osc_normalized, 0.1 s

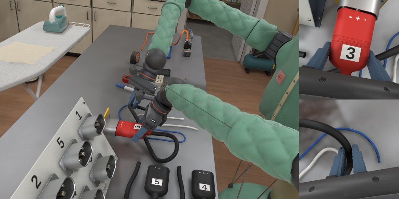R 756 1 52, 38 31 -87, 74 -66 9, 14. L 734 189 59, 50 -6 -86, -16 -99 -2, 69. Camera 768 971 652, -7 -86 -50, -100 3 9

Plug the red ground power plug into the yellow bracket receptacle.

[0.009, -0.001, -0.003, 0.000, 0.000, 0.000, 1.00, 0.014, -0.002, 0.002, 0.000, 0.000, 0.000, -0.08]
